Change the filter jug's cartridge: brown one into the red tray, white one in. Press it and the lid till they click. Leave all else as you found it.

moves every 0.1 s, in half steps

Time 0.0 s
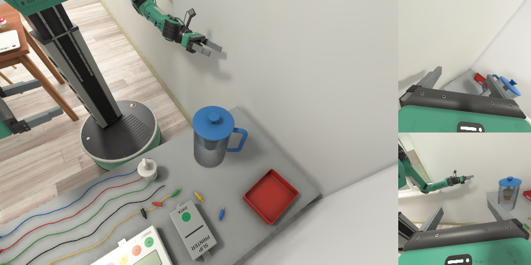C557 R407593335568521570571507430110e301618347 L521620423584510447454461420110e429626533

R499498502 L499498502
R507500508 L496490500502500501500
R518506517 L489478496504500502500
R537512529 L479460488508500502500
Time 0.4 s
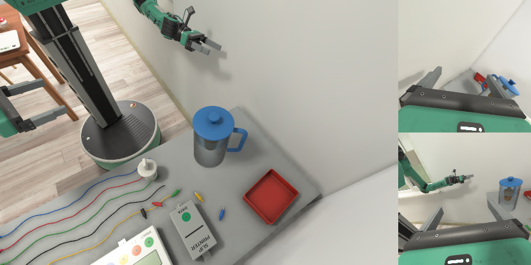C557 R410594337568521571571507430110e302618347 L519618422584512447455462419110e431625534

R555516541 L471440482511498504500
R568520551 L465426476513498505500
R575524555 L460420473515500506500
R577524556e559522521 L457416474518500505500e552500451
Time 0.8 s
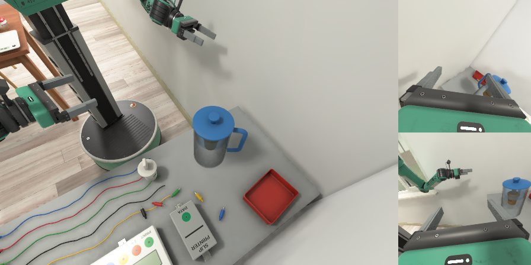C557 R425599347568521571571507430110e311622350 L512602417584520450457469415110e442623530

R577524556e563522523 L455412473518500505500
R568520551 L458414472515500506500
R555518541 L460416473515498506500
R537512527 L462426477513498505500
